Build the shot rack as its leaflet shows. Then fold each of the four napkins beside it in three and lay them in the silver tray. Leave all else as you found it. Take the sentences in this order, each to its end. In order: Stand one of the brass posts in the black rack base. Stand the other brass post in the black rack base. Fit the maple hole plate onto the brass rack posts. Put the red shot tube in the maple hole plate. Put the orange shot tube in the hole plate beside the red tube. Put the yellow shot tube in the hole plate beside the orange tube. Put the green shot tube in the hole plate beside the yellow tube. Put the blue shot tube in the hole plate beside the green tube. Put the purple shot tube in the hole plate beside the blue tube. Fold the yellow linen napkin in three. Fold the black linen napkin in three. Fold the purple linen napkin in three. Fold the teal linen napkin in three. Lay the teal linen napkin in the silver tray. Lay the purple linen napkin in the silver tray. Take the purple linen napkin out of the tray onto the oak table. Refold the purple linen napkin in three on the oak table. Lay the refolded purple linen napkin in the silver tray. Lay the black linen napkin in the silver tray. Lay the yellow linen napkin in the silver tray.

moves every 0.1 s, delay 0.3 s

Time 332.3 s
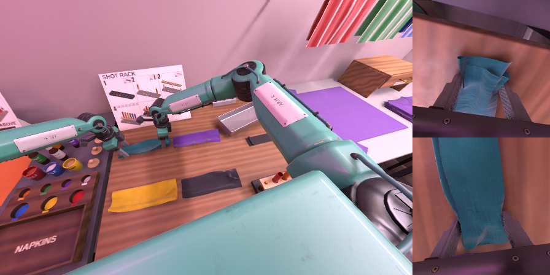C550 R438648367484599495471500596052e531556354 L395649353517598505470500596058e351557271

L501499499500500501497
hold
hold
hold
hold
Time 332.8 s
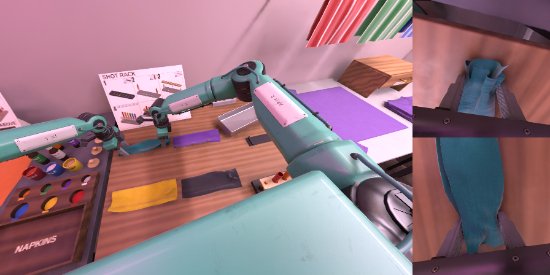C550 R438648367484599495471500596050e531556354 L395649353516599505470500596048e351557271

hold
R501499499500500500497 L501498499500500500497
R501499499500500500496 L501498499500500500496
hold
R501499499500500501497 L501499499501500500497
hold
R502499500500500500497 L501499500500500500497
L501499500
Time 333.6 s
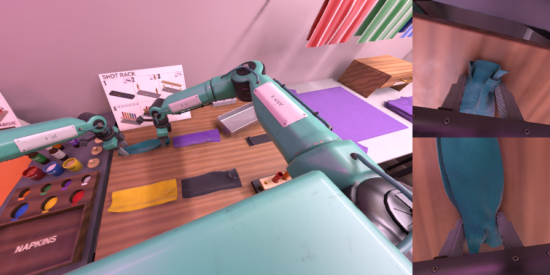C550 R438648367484599495471500596043e531556354 L395649353517598505470500596041e351557271

R501499500500500500497 L501499499500500500497
R501499499 L501499499
R501499499500500500497 L501499499500500500497
hold
R501499499500500500497 L501499499500500500497
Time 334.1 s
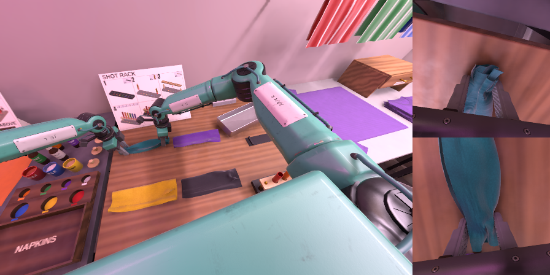C550 R438648367484598495471500596037e531556354 L395649353517598505470500596035e351557271

hold
R501499499500500500497 L501499500500500501497
hold
R501499500500500500497 L501499499500500500497
L501499499
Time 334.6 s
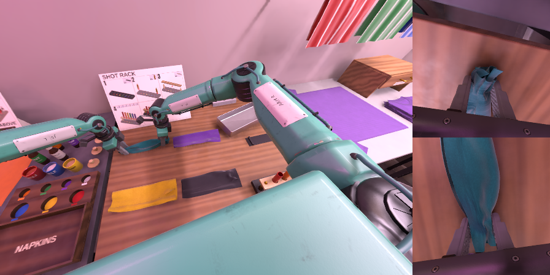C550 R438648367484599495471500596028e531556354 L395649353517598505470500596026e351557270

R501499499500500500497 L501500499500500500497
hold
R502499499500500500497 L501499499500500500497
hold
R501499500501500501497 L501499500500500500497
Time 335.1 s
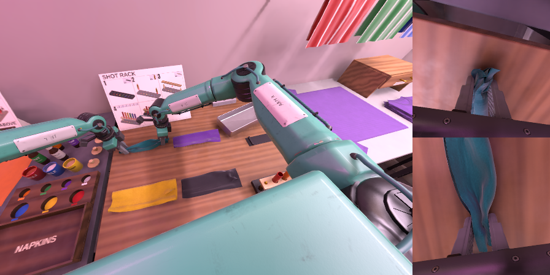C550 R438648367484599494471501596022e531557354 L395649353517598505470500596021e351557271

Le503498505
R501499499500500500497 L501499499500500501497
hold
R501500499500500500497 L501500499
hold
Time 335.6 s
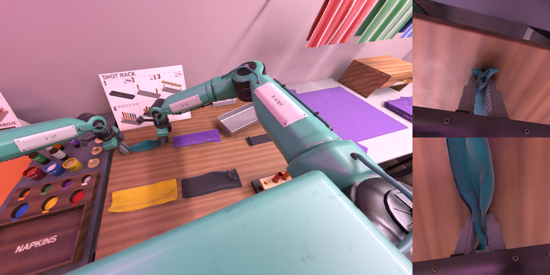C550 R438648367483598495470500596014e531557354 L395649353517598505471500596013e351557271

hold
R502495500 L501495499
R502490500 L501490499
R501483499 L501483499
R501479499500500500497 L501478499
R501475499 L502475500
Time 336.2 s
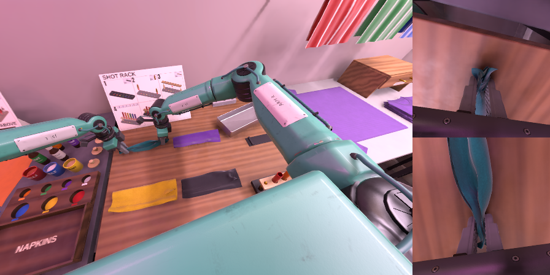C550 R438648367484599495470500596012e531556354 L395649353516599505470500596013e351556271

R501474499500500500497 L502474500
R501475499 L501474499
R501475500 L501474499
R501475500 L501476499
R502477499 L501477499
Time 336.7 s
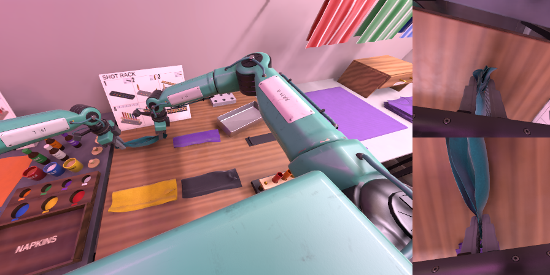C550 R438637367483598495471500596005e533550354 L395638353516599505470500596013e350551269

R502482499500500500509 L502482499
R501487500 L502487500
L501493500
hold
R501499499
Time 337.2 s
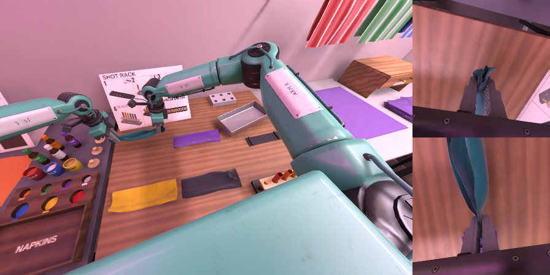C550 R438625367484599495471500596005e535544354 L395626353516599505470500596013e349546267

hold
hold
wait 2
L501499499 B500496499
B500485496
L503498500500500500500 B500469493
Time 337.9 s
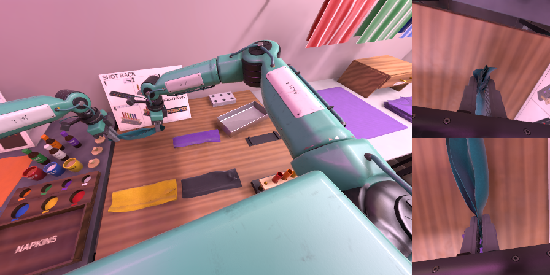C550 R438623367484599495471500596005e535543354 L395624353516599505470500596013e349545267

L506498501 B499456490
B499448487
B499447487
B499451488
B499461491
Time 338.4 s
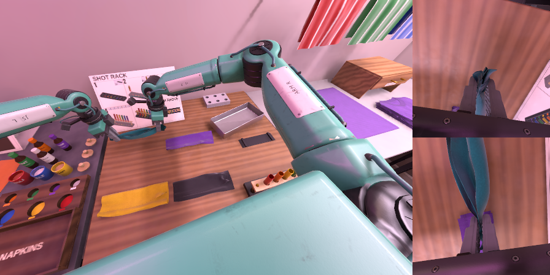C550 R439623368484599495471500596005e542543355 L396625353517598505470500596013e354545269

B500476494
hold
hold
hold
hold
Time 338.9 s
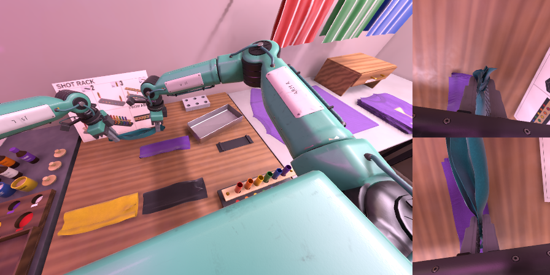C550 R437623367483598495471500596005e534543353 L394624352516599505470500596013e347546266

hold
hold
hold
hold
hold
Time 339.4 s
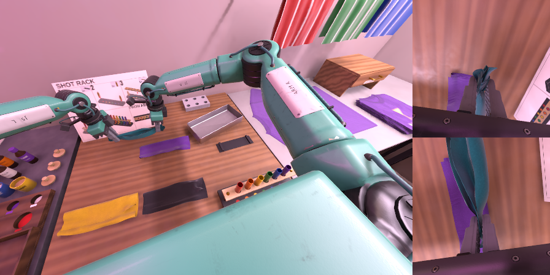C550 R438623367484599495471500596005e536543354 L395625353517598505470500596013e349546267

hold
hold
R508499503 L508499502
R515499506500499500500 L516499504500499500500
R524499511500498500500 L526499508500498500500
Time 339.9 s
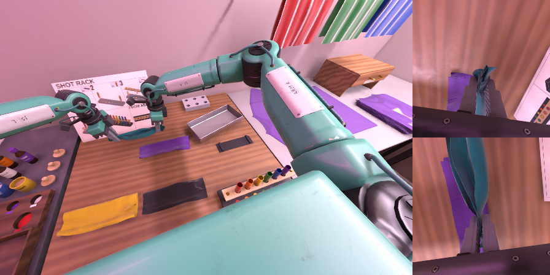C550 R438623367484599495471500596005e535543354 L395625353517598505470500596013e349546267

R532500515500497500500 L533499511500497500500
R536500517500497500500 L537499513500497500500
R537500518500497500500 L539499513500497500500
R537500518500497500500 L540499513500497500500e522498527
R538500518500497500500 L539500513501497500500e523497526
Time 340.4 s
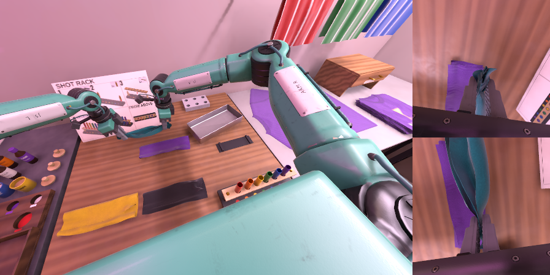C550 R447624372484599495468500595005e544543355 L405625356517598505468500595013e353546273

R538499518500496500500 L539499514501496500500
R537499518500496500500e526501498 L539499513500496500500
R536499518500497500500 L539499513500497500500
R536500518500497500500 L539500513501497500500
R537501517500497500500 L539500513501497500500
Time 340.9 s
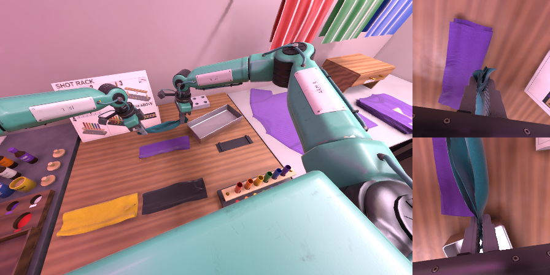C550 R467624382484598493462500593005e561545354 L426625363516598507462500592013e364544286

R537500518501497500500 L539500513500497500500
R536499518501497500500 L539500513500497500500
R536499518500497499500 L539500513500497500500
R536500518500497499500e515502496 L538499513501497500500
R536500518500497500500 L538499513501496500500
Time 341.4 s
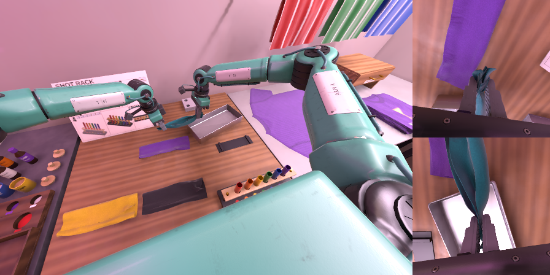C550 R487624391484598493457500590005e576546352 L447625370516599507456500590013e379545298

R535499517501496500500 L538499513501496500500
R536500517501496500500 L539500513500497500500e538505515
R536500517500497500500 L538500512500497500500e539506514
R535499518500497500500 L538500512501497500500e539507512
R533499517501497499500 L536500512501497499500e539508511
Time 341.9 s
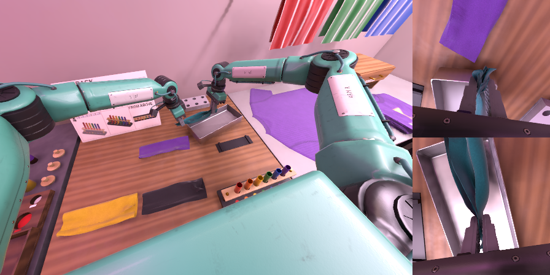C550 R508625401485598491451500587005e587547349 L469626378515599509451500587013e397547307

R531499515501497499500 L534499512501497499500
R524499511 L526499509501498500500
R516499507500499500500 L517499505500498500500
R507499503500499500500 L508499502500499500500
hold
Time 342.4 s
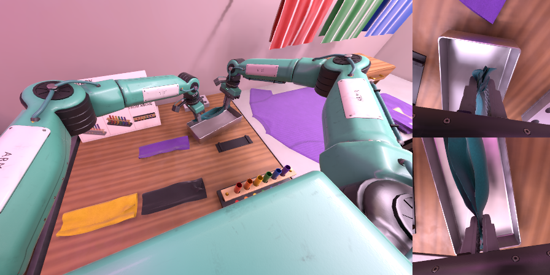C550 R527625410486599491446500584005e594549346 L489626384515598509446500584013e417549313

hold
L499499498501500500497
L499499498501500500509
L499498498500500500497
hold
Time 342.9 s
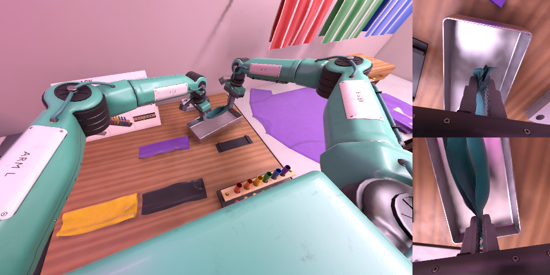C550 R531625413486599490445500583005e595550345 L494626386514599509445500583013e423551314

hold
L499499498500500500509
R499498498 L498499498500500500497
L498499498500500500497
R499498498
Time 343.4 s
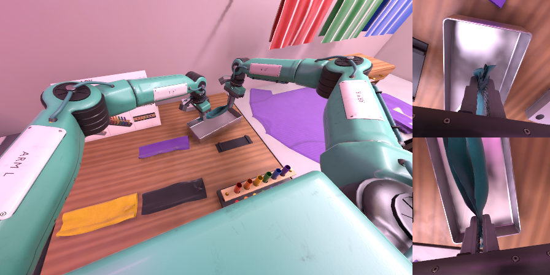C550 R531625413486598490445500583005e595550345 L494626386514599510445500583011e423550314

hold
hold
hold
L499499498500500500496
L499499498500500500497
hold
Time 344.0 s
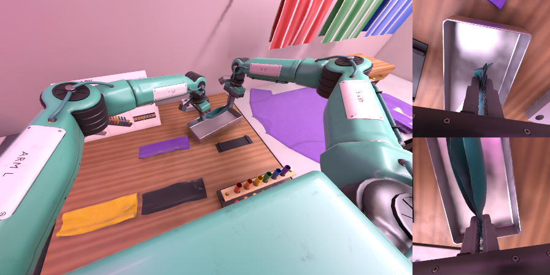C550 R531625412486598490445500583005e595550345 L493626386514599509445500583007e422550314

L500498499
R500501499 L500500499
R499504498 L499504498501500500509
R499509498 L499510498
R499514498 L498515498500500500509
R499518498 L499518498
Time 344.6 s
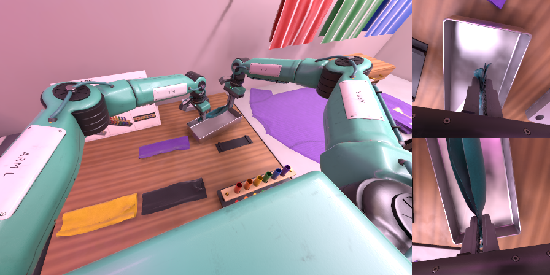C550 R531625412486598490445500583005e595550345 L494626386514599509445500583006e423551314

R499519498 L499519498
R499519498e492508504 L499520497
R498520497 L498520497
R498519498 L498519498
R499518498 L498519498
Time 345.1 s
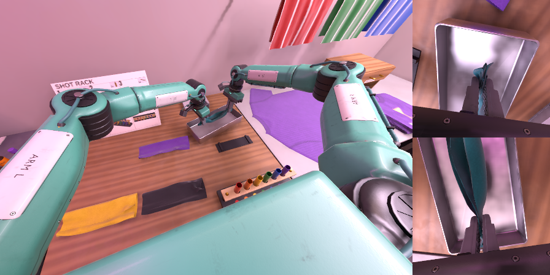C550 R530634412486598490445500583005e593554346 L493635386514599509445500583008e423556314

R499515498 L499516498
R499511498 L499511498
R500506498 L499505498
R500502498500500500509
L499500498
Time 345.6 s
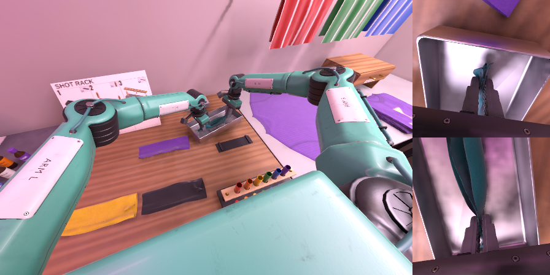C550 R530644412486598490445500583005e591558347 L493646385514599509445500583008e424562314

hold
hold
L499499499
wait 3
R500500499500500500540 L499499499500500500540
R500499499500500500540 L499499499500500500540
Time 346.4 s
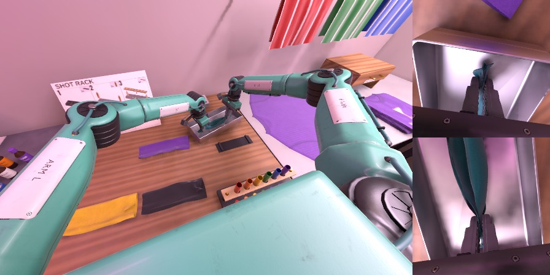C550 R530646412485598490445500583006e591559347 L493647385514598510445500583008e424563314

R499498499500500500540 L500499498500500500540
R499497498500500500540 L500498498500500500540
R499498498501500500540 L500498498500500500536
R500498499501500500519
R500499499 L499499499
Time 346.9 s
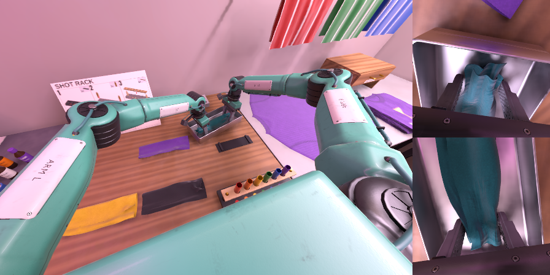C550 R530646412485598490445500583060e591559347 L493647385514599509445500583065e424563314

L499499499
hold
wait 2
R500497499 L499498499
hold
hold
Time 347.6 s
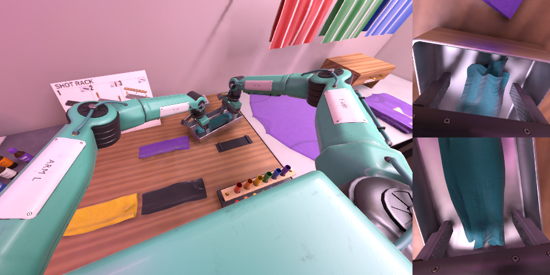C550 R530646412485598491445500583090e591559347 L493647385514599509445500583090e424563314

hold
R500496499 L499495498
R500492499 L499491497
R501486499 L498485497
R502483500500499500500 L498482497
R501485500 L498484498
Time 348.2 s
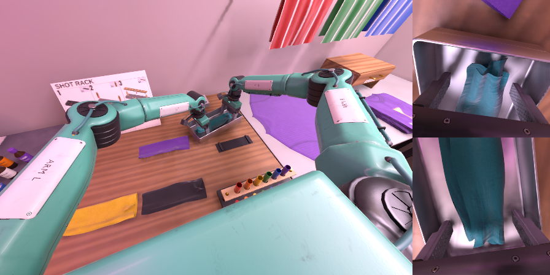C550 R530646412485598491445500583090e592559347 L493647385514599509445500583090e424563314

R500489499 L499489498500499500500
R500494499 L499493498
L499497498
hold
hold
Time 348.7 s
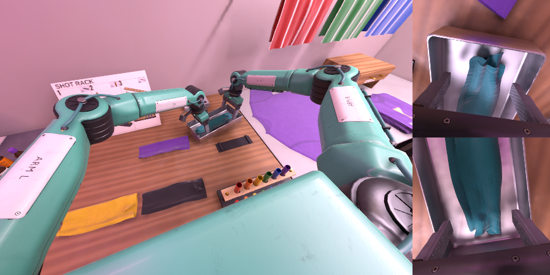C550 R531639412485598491444499583090e593556346 L492640385514599510444500583090e422558314

hold
R500498499500500500460 L498499498501500500460
R501497500500500500460 L497498497501500500460
R502497502500500500460 L494497497500500500460
R502497503500500500460 L493497497500500500460
R502499502500500500471 L493498496500500500471
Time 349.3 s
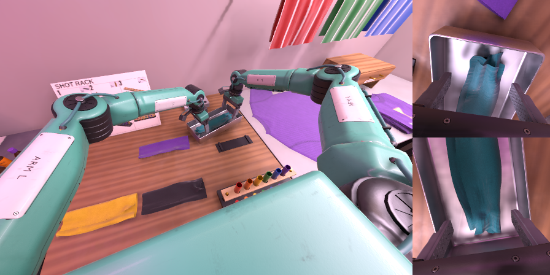C550 R531639412485598490444500583078e593556346 L492639384514599510444500583077e421557314

R502501502 L494500496
L495501497
R500501499 L498503498
R500504499 L499505499
R500507499 L500507499
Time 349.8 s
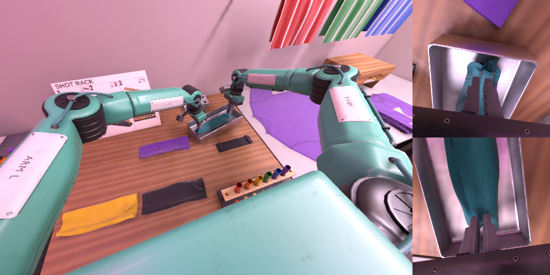C550 R532639414485598490444500583006e593556346 L489639383514599510444500583006e418556313

R499507499 L500507499
R499507498 L499507498
R500506498 L499506498
R500504498 L499505498
R500503499 L500503499500500500497
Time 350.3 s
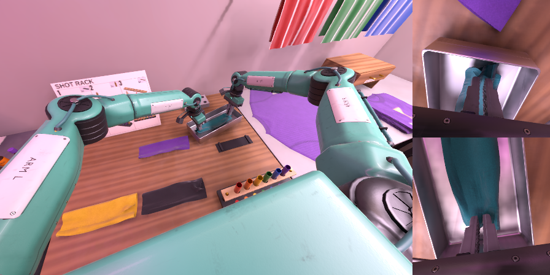C550 R532642414485598490444500583006e592558347 L488642383514599510444500583006e418559313

R499502499 L500502499
L499501498500500500505
L499500498
R500499498
hold
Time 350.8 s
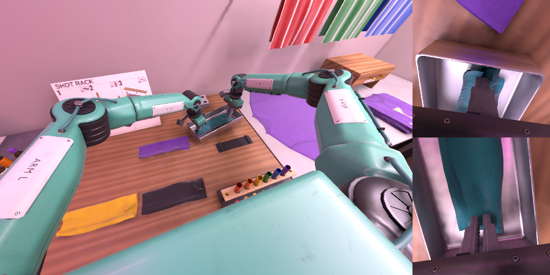C550 R532645414485598490444500583006e591559347 L488645383514599510444500583000e418560313

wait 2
R499501499 L499500499
R499502499 L499502499
hold
R500500499
hold
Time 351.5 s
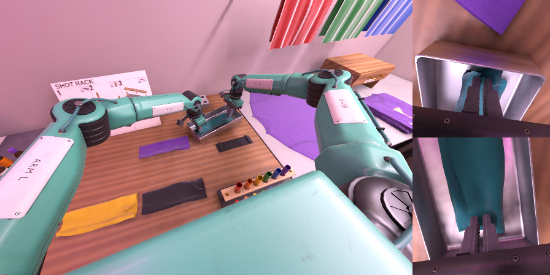C550 R532645414485598490444500583006e591560347 L488645383514599510444500583006e418561313

hold
R499498498500500500526 L500499498500500500526
Re494498503
hold
hold
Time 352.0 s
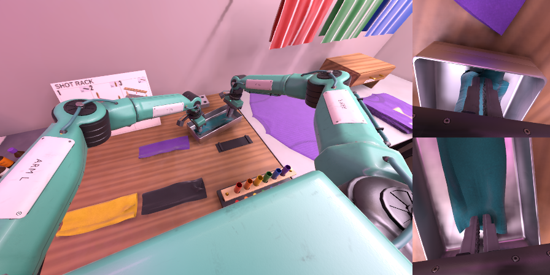C550 R533646414485598490444500583006e591560347 L488646383514599510444500583006e419561313

hold
hold
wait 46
R500498499497500497500 L499498499497500497500
R500497499493500495500 L499497499493500494500
R498497499492500494500 L498497499492500494500
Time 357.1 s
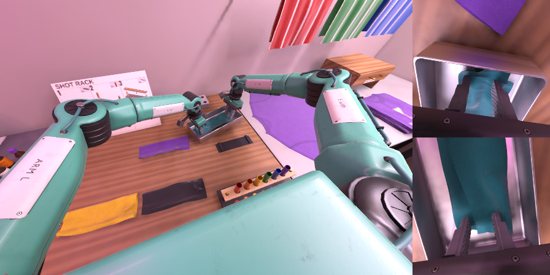C550 R532646414485598490444500583032e591559347 L488646383514599510444500583032e419561313

R499497499492500494500 L499497499492500495500
R501497498495500496500 L501497498495500496500
R502498497 L501498497
R502499495 L501498496
R502498494 L502498495
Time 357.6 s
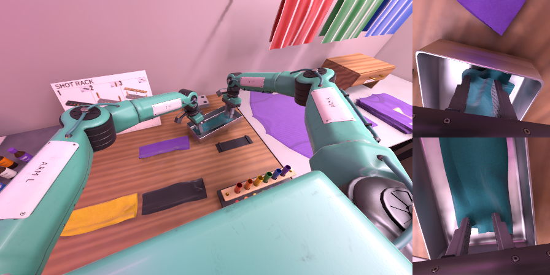C550 R533645414493597478445515582032e583560350 L488646383522597497444515582032e420565313

R502498494 L502499495
R502499495 L501499495
R502499495 L501499496
R503498495 L501499496
R502498495 L501499496
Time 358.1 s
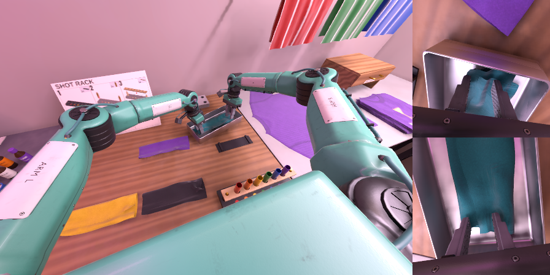C550 R534645412494597477445515582032e584560350 L489645382523597497444516582032e419566313

R501498496 L501499497
hold
hold
R500499499
hold
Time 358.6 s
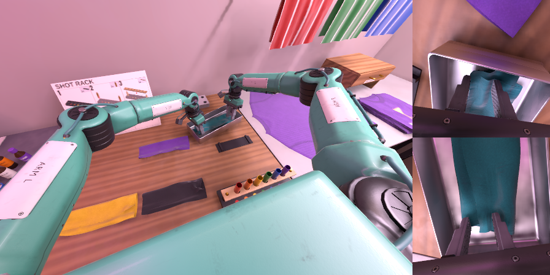C550 R535645411494597478445515582032e586559349 L490645380523597497444516582032e418565313

L499498498
R500495498 L499495498
R499490498 L499491499
R498485499501500501500 L500485500501500501500
R496482499502500501500 L501481501503500502500
R494479499504500502500 L502480502504500503500
R491478499506500504500 L502480504505500504500
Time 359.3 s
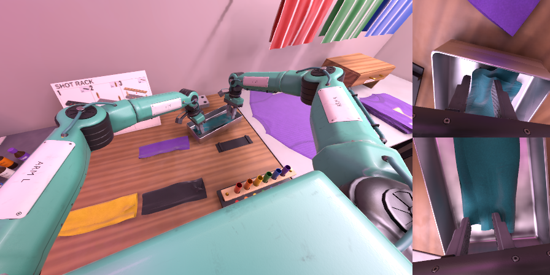C550 R535643411494597478445515582032e587558349 L490643380523597497444516582032e418564313

R491479498506500505500 L503480505506500504500
R491481498505500504500 L503481505506500504500
R493485499504500503500 L502485503505500503500
R494489499503500502500 L501490502503500502500
R496494499502500501500 L500495501
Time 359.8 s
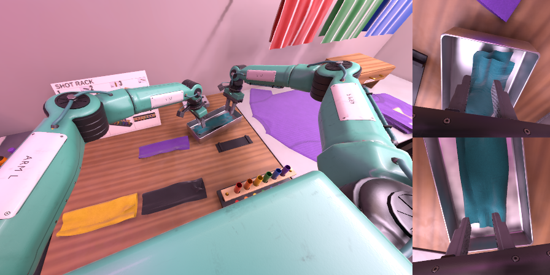C550 R531633411488598486444505583032e592553347 L491633383517598506444505583032e419556314

hold
hold
hold
hold
R494498494500501500540 L492499495501501500540
R486498488500502500540 L484499491501502500540e484496497
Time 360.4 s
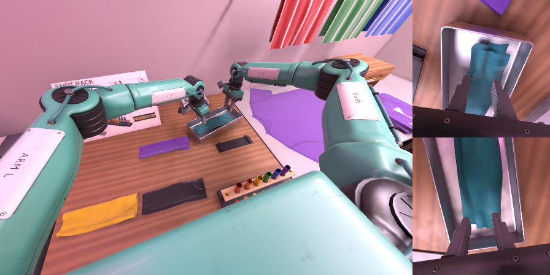C550 R529629411485598490444500583032e594552345 L492630385514599509444500583032e420553314

R475498481500503500540e492496503 L473498486500504500540e474495495
R468499475500504500540e490495504 L465499482500505500540e466495492
R463498472500505500527 L460499480500505500525e461496489
R462498471500505500500 L458499479500505500500e461495487
R463499471500505500500 L458499479499505500500
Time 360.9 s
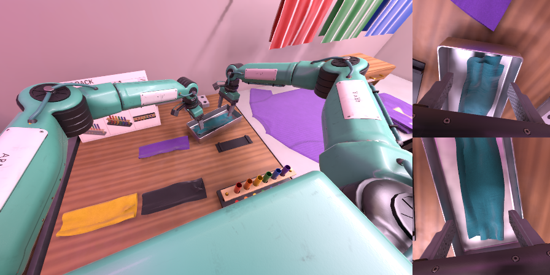C550 R521629406485598491447500585091e593550346 L483630381514599509447499585093e413550312

R462499471500506500500 L458500479499505500500
R462499471500506500500 L458499479500506500500
R461499470500505500500 L458499479500506500500
R462499470500505500500e476496507 L458499479499505500500
R462498471499505500500e473495507 L458499479499505500500
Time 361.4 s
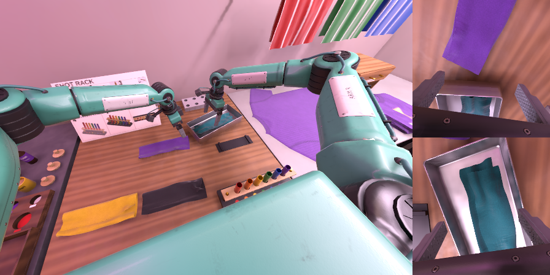C550 R501629391484598493456500590108e587548348 L461630371515599508456499590107e390547305

R463498471499505500500e471497507 L458499479500506500500
R462500471500505500500e470497506 L458500479500506500500
R463502471500505500500 L458503479499505500500
R465506472500505500500 L460507480499505500500
R473517478500505500500 L471518484500504500500
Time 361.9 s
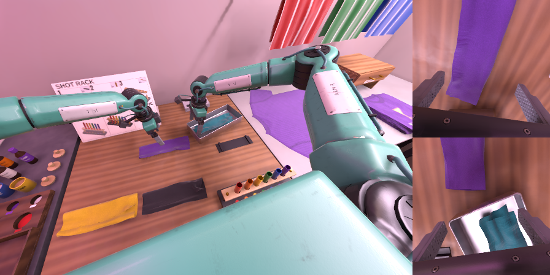C550 R482629378484598493464500593108e575545352 L440630362516598507465499594107e371546292

R483528485500504500500 L482529489500503500500
R493528492 L492528494e499512500
R498521497500501501500 L498520497500501501500e502508503
R501510499 L501509499
hold
